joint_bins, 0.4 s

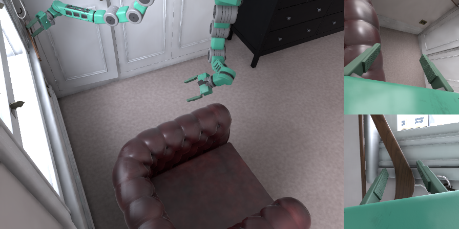R joints 81 27 32 36 98 -79 24, 324 -901 493, 95 -26 -19, 22 9 97, 72. L joints 20 -20 31 110 120 -151 -163, 374 172 452, 17 -76 -62, -84 -44 30, 104. Torso joints 206. Base. Camera 1425 418 1661, -57 -18 -80, -35 94 4

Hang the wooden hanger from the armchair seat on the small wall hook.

140 92 150 155 133 109 145 177 128 128 128 128 128 128 128 255 128 128 128 128
